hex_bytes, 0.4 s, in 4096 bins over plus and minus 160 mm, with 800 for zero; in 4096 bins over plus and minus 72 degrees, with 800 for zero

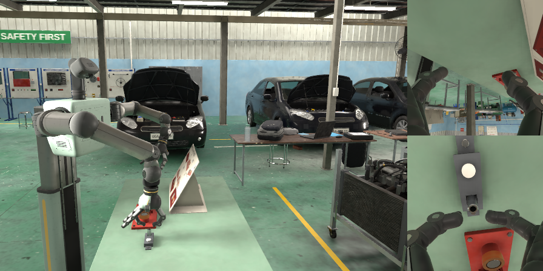R -229 627 1257, -9 100 0, -99 -9 -10, 26, tips 0 -24 128, 23 100 131, 0 20 129, -23 100 131. L -292 555 1902, -22 84 -50, 86 -7 -50, 73, tips 0 46 145, 23 -99 132, 0 -45 147, -23 -100 132. Base. Camera 684, 0 19 98, 100 0 0

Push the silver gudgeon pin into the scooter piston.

80C7FF83B800800800D698007D981880082D7D280085D83180082D7D28008008008008008006B5800800800800800800800800800800800800800800800
